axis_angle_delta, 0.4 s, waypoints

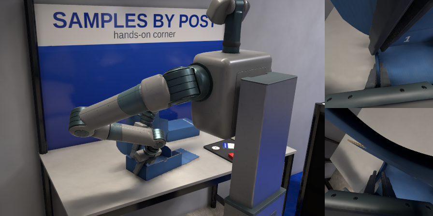R 492 114 898, 5 38 -92, 34 -88 -34, 18. L 454 122 826, 53 1 -85, 2 -100 -1, 8. Base. Camera -625 965 1589, 70 -65 -30, -67 -74 3

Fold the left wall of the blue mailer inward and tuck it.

right position: 0.0 0.0 -1.2; rotation: -0.46 0.89 0.02 0.1; gripper: 0.0
left position: 0.0 0.0 0.0; rotation: -0.90 -0.44 0.03 0.2; gripper: 0.7
base: 0.0 0.0 0.0
